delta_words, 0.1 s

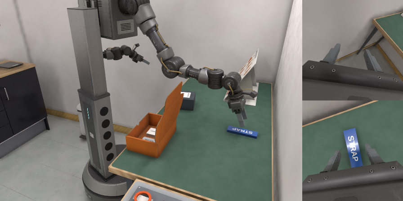R 434 581 964, 33 93 -17, -47 0 -88, 68. L -56 526 1834, 72 57 39, 47 0 -88, 67. Base. Camera 1476, -1 43 90, 100 3 0

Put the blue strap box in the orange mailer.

R right 2 down 14 away 1 L right 0 B500500500
